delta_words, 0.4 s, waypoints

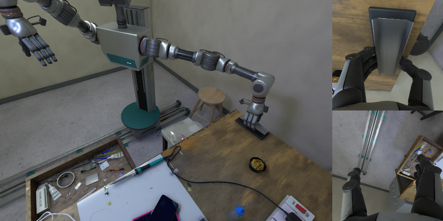R -548 281 623, 0 100 0, 89 0 -46, 126, tips 0 -75 145, 23 74 147, 0 74 147, -23 74 147. L 505 641 564, 14 96 -22, 83 1 56, 41, tips 0 32 144, 23 -23 146, 0 -26 147, -23 -29 146. Base. Camera 1437, 1 69 72, 100 -1 0

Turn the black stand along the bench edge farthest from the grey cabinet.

R right 0 L left 1 up 3 tipaway 0 open 6t500504500i500497500m500497500r500496500 B500500500
